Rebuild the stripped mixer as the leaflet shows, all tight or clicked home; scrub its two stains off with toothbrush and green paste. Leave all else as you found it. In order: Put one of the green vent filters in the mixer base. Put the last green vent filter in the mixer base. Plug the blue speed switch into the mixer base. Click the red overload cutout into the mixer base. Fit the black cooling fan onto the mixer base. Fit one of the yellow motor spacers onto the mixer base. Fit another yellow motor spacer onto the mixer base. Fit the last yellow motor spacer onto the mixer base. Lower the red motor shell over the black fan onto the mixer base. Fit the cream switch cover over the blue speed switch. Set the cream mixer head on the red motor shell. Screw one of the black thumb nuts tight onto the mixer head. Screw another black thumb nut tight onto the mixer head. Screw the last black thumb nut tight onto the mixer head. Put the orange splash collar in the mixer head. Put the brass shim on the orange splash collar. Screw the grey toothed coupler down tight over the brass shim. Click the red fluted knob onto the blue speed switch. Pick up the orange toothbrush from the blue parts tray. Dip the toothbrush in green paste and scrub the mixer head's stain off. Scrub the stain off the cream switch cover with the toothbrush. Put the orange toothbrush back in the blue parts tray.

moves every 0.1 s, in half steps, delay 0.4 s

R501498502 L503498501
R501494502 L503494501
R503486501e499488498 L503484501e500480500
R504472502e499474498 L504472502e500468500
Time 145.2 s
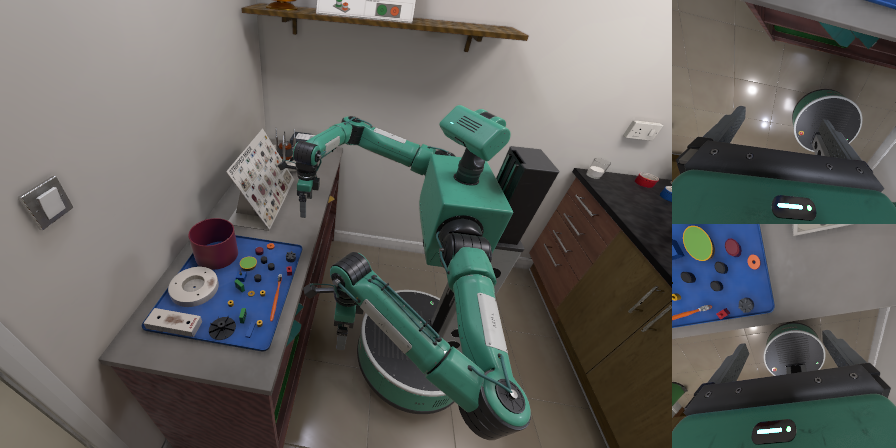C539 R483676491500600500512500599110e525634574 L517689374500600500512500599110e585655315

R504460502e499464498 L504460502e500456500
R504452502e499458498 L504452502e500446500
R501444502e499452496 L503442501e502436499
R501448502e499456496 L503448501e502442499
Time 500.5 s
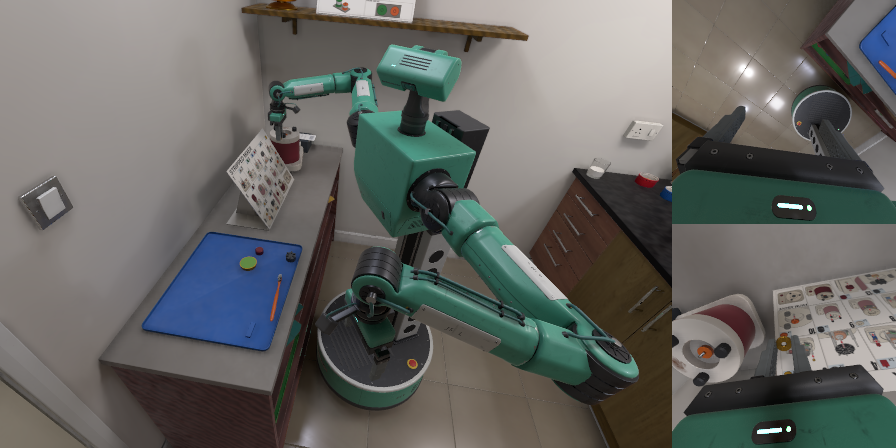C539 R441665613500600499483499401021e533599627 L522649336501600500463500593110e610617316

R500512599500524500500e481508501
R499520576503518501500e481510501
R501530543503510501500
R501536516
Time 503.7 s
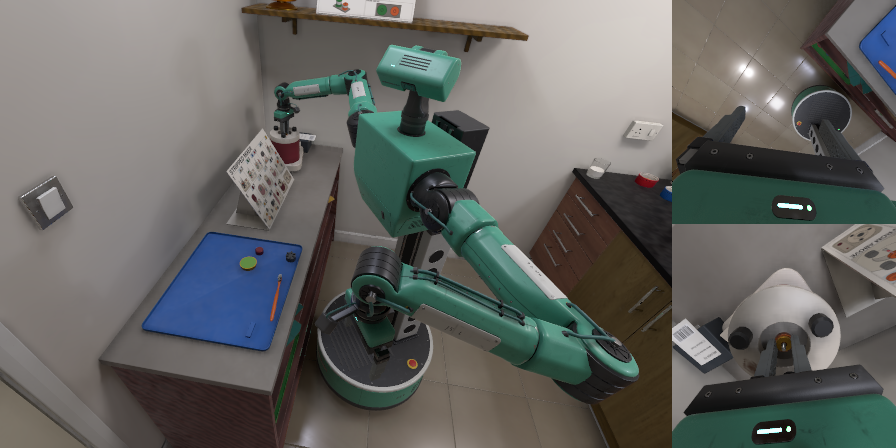C539 R442679654499600500451500413021e529602627 L522649336501600500463500593110e610617316

hold
hold
R503498501
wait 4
R502498499500500500511
hold
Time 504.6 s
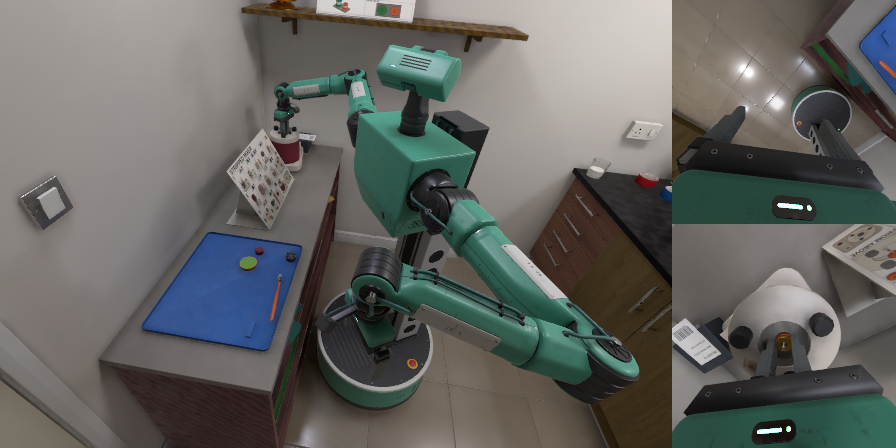C539 R442679654500600500451500413021e529602627 L522649336501600500463500593110e610617316

hold
hold
R503486498
R503462493
R499434481500492500500
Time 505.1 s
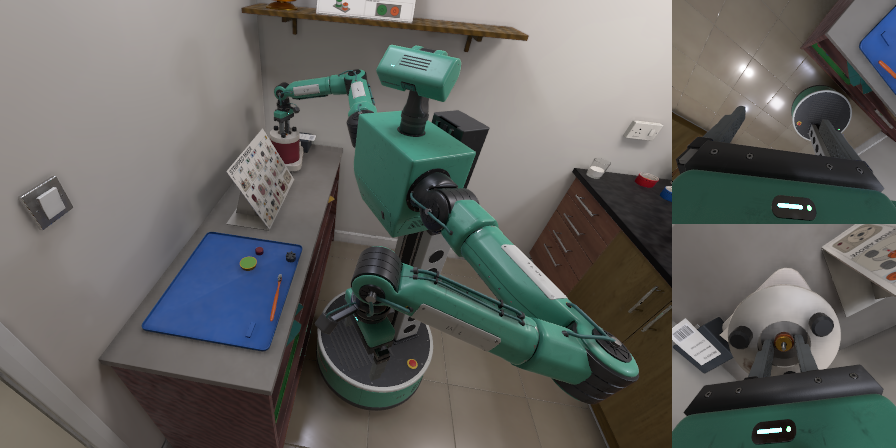C539 R442679654500600500451500413032e529602627 L522649336501600500463500593110e610617316

R496414459500480500500
R492408435500468500500e516492499
R489418413500456500500e512498499
R488436399500448500500e500500500
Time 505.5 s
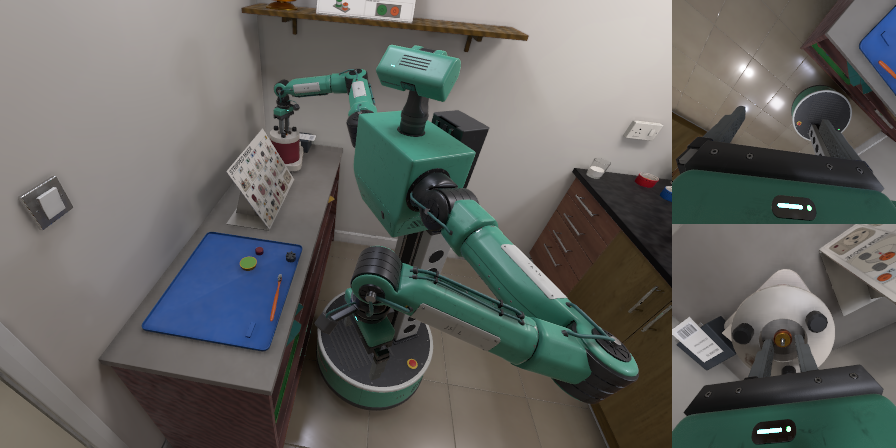C539 R442674653500600500452500412032e529601627 L522649336501600500463500593110e610617316

R489452389500442500500e493502500
R490466383500440500500e486504500
R492478379499438498500e477510501
R494488378499436498500
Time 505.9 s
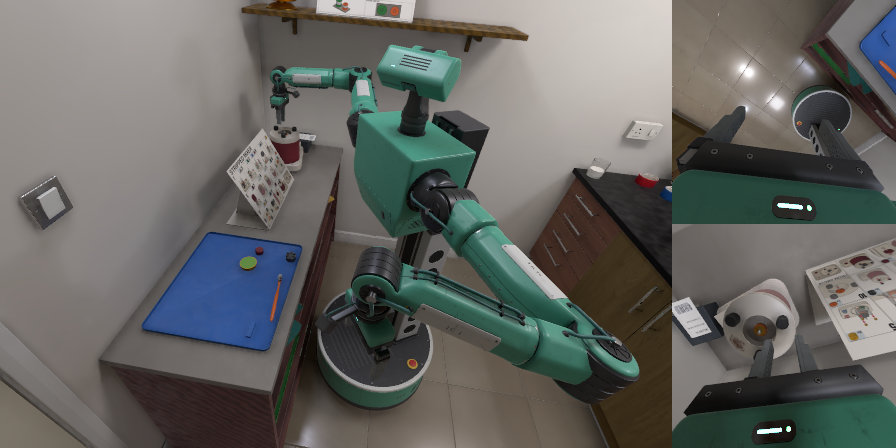C539 R439656638499600500478500403032e532599627 L522649336501600500463500593110e610617316

R497494376497434499500
R500502376497436499500
R504506376498434501500
R507512376500434500500e446520496
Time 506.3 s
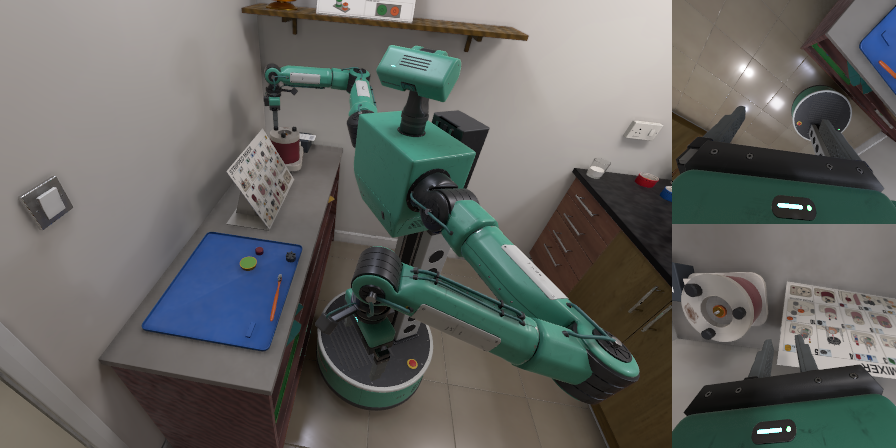C539 R437649612500600501523501403032e530600627 L522649336501600500463500593110e610617316

R508514378499436498500e438524494
R511518378499436498500e430526490
R516522379499434498500e429526488
R520526382497434499500
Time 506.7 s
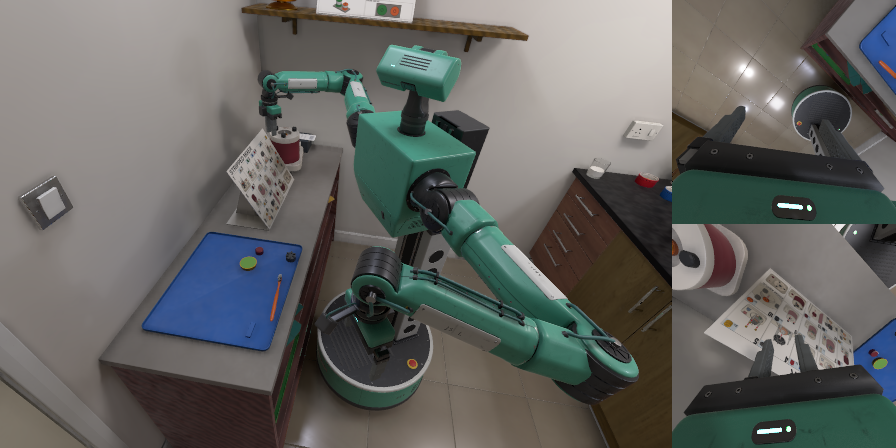C539 R437650585499600501567501426032e522602626 L522649336501600500463500593110e610617316

R522528383497436499500
R524532384500438500500
R525534385500438500500
R529536387499436498500
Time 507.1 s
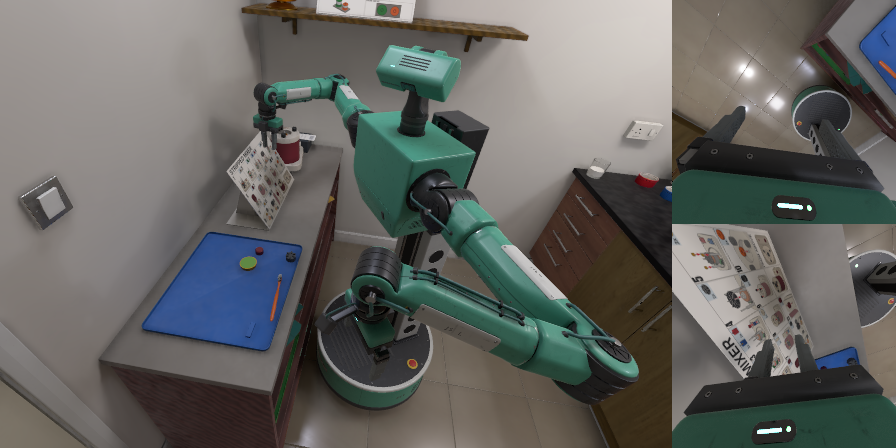C539 R439654558500600501594500467032e507607624 L522649336501600500463500593110e610617316

R533540390499438498500
R534542391497440499500e405544429
R536546393498440501500e408542423
R538548396498440501500e414552414
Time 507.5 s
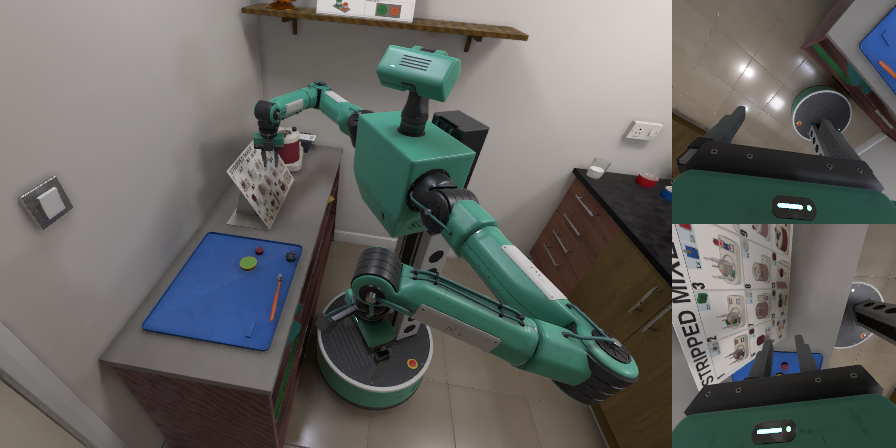C539 R444662533500600501599500514032e488614617 L522649336501600500463500593110e610617316

R542552398499442498500e420558409
R542558403499444498500
R542562406500446500500
R544566409500448500500
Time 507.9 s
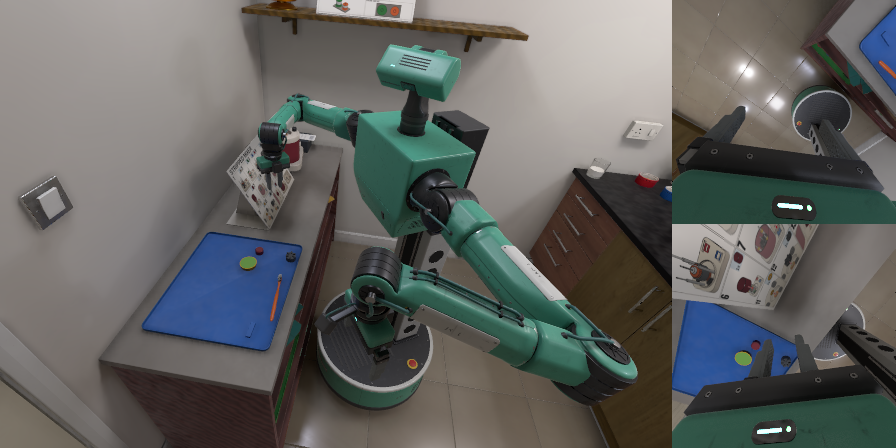C539 R452672509500600501582500557032e467624603 L522649336501600500463500593110e609618316

R542572413497450499500
R540580424497454499500
R536586436498462501500
R528584452498472501500
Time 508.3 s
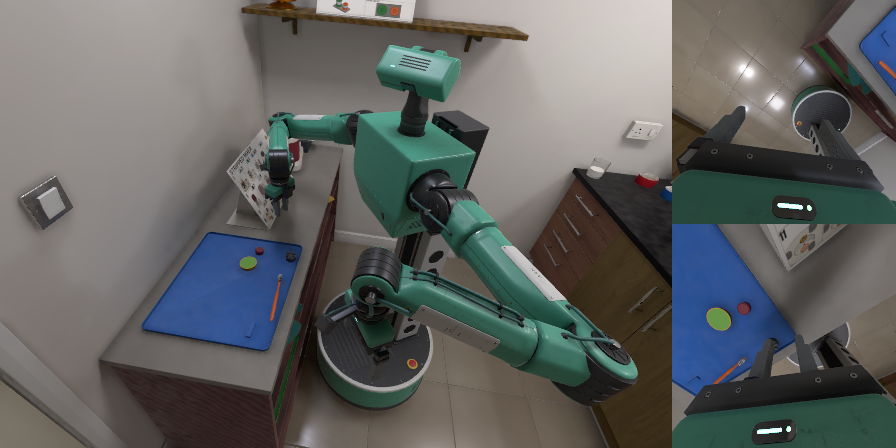C539 R461685487500600501551499586032e451637581 L522649336501600500463500593110e610618316

R518572473499484498500
R508550490499492498500
R502522499
R501504502
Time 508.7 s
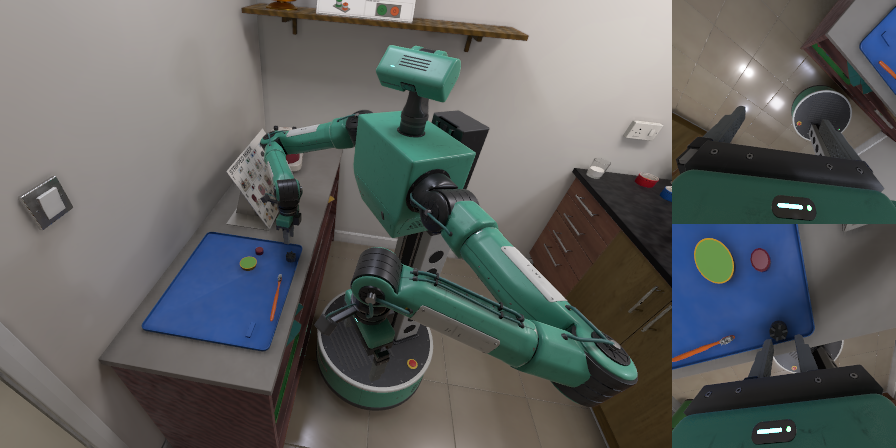C539 R469703471500600501521499598032e446651562 L522649336501600500463500593110e609618316

hold
hold
hold
hold
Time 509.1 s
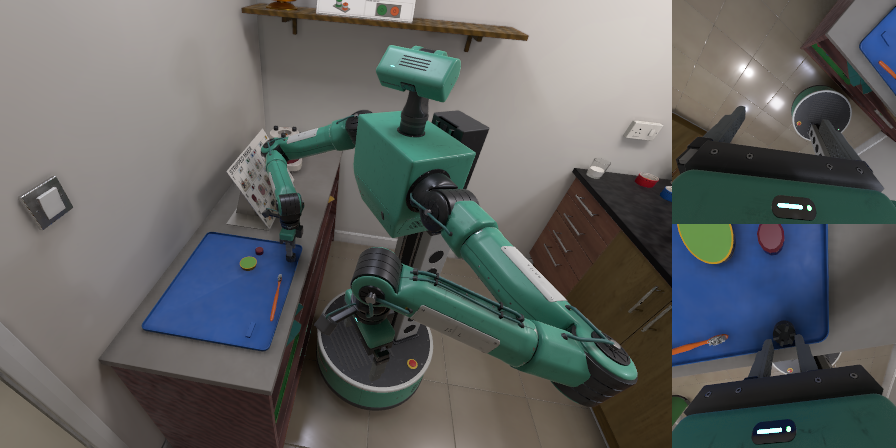C539 R470712468500600501515499599032e447656558 L522649336501600500463500593110e609618316

R499498506
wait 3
R501500502500500500517
hold
hold
